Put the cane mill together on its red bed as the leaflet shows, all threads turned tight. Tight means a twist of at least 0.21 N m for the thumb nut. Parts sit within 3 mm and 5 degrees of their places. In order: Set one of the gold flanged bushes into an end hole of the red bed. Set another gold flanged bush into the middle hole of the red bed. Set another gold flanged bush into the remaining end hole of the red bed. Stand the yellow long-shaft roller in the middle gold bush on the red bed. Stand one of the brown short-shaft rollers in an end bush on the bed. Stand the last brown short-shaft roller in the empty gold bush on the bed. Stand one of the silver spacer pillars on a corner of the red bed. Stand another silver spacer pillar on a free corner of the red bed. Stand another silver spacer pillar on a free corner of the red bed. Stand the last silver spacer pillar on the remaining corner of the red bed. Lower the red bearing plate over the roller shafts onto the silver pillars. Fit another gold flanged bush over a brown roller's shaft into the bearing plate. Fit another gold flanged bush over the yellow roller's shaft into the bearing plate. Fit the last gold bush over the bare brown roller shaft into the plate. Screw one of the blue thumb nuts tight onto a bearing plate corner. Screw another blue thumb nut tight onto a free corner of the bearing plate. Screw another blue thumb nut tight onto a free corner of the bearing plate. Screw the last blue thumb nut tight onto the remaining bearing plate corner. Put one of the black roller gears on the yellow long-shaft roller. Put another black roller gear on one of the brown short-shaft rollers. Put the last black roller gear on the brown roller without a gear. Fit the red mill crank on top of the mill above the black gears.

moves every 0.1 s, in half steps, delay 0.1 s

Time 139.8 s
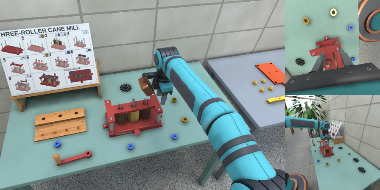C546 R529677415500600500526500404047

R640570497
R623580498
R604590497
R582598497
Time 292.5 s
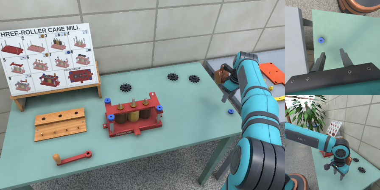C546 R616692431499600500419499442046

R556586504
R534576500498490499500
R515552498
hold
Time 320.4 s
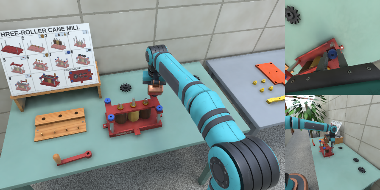C546 R518687435500600500600500497029

R500498498500638500500
R499498498500646500500
R499498498500648500500
R500498497500648500500
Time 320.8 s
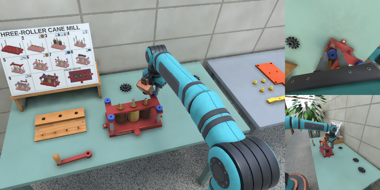C546 R518687435500600500575500434028

R500498497500648500500
R499498497500648500500
R498498498500648500500
R500498498500648500500
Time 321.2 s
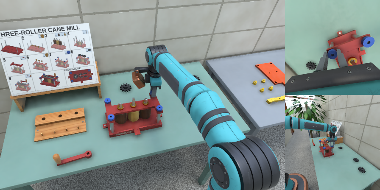C546 R518687434500600500501500400028

R500498498500648500500
R499498498500648500500
R499498498500648500500
R499498499500648500500
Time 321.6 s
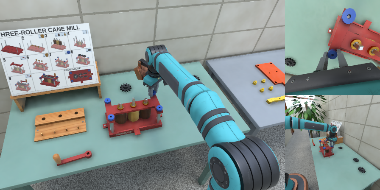C546 R518687434500600500420500440028

R499498497500648500500
R499498497500648500500
R500498498500648500500
R500498498500650500500
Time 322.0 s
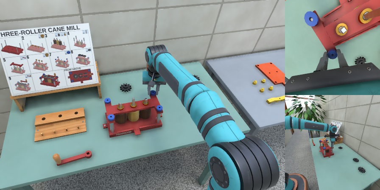C546 R518687434500600500400500509028

R499498498500650500500
R499498498500648500500
R499498498500648500500
R500498497500648500500
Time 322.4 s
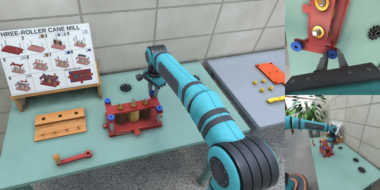C546 R518687434500600500440500580028

R499498497500648500500
R500498498500648500500
R500498498500648500500
R500498498500644500500
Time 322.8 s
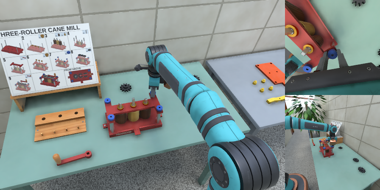C546 R518687434500600500519500598028

R499498498500626500500
R500498497500600500500
R500498497500562500500
hold
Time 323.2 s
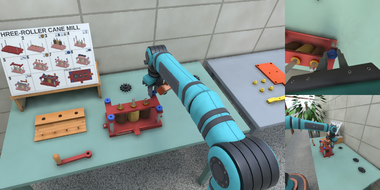C546 R518687435500600500580500560028

hold
hold
hold
R499498497501478498510
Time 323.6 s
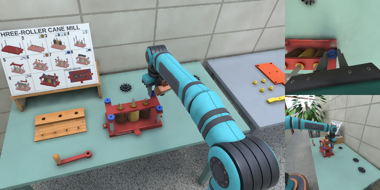C546 R518687435500600500587500548028

R499498497501452498508
R499498497500414500500
R499496497500384500500
R501496499500364500500
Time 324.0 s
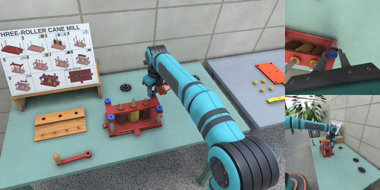C546 R518687434500600500569500572036

R500496497500358500500
R501498497500356500500
R499498498500354500500
R500498498502354500500
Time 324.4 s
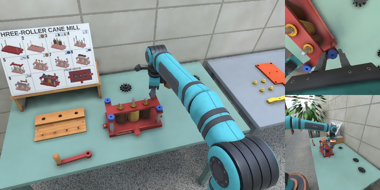C546 R518687434500600499497501600036

R500496498502354500500
R499496496502354501500
R499496497500354500500
R500498497500354500500
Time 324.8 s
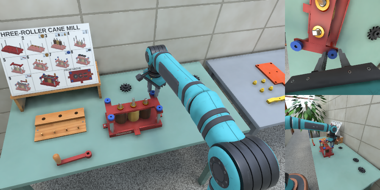C546 R518687434500600500424500565036

R500498497500354500500
R501498497500354500500
R500496498500358500500
R500498498500378500500
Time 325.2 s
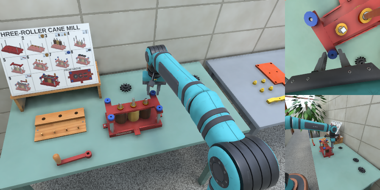C546 R518687434500600500401500489036

R500498498500408502486
R501498498501462503500
R499496497502518501500
R499496497500572500500
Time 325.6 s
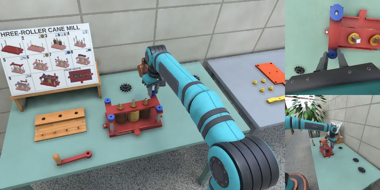C546 R518687435500600500416500446029

R499496497500610500500
R499496497500630500500
R501496498500638500500
R500496498500640500500
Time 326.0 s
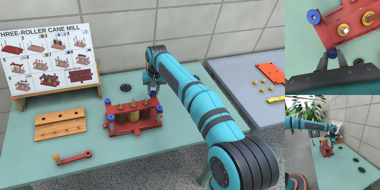C546 R518687435500600500400500501029

R500496498500638500500
R499496498500620500500
R499496498500598500500
R500496497500574500500
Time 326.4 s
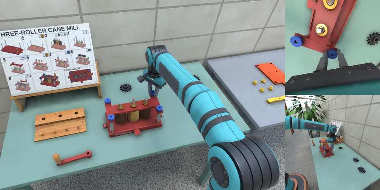C546 R518687435500600500427500568029

R500496497500558500500
R500496497500548500500
R499496497500544500500
R499496497500544500500
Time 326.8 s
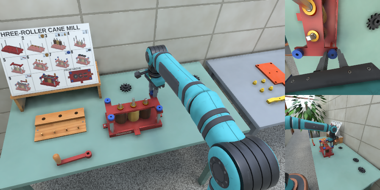C546 R518687435500600500454500589029

R499496497500544500500
R499496497500544500500
R499496497500544500500
R499496498500544500500
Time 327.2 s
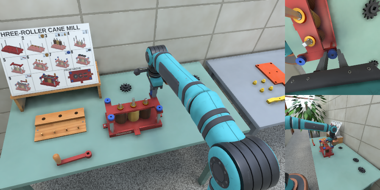C546 R518687434500600500478500597029

R498496498500544500500
R498496498500544500500
R498496498500544500500
R500496498500546500500
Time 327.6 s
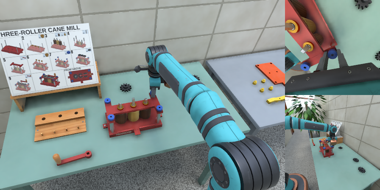C546 R518687434500600500502500600029

R500496498500544500500
R500498498500498500500
hold
hold
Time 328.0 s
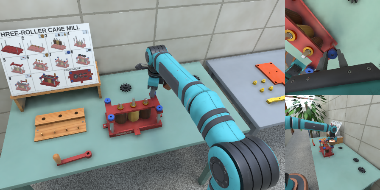C546 R518687434500600500517500599029

hold
hold
R500498498500516500500
R500498498500530500500
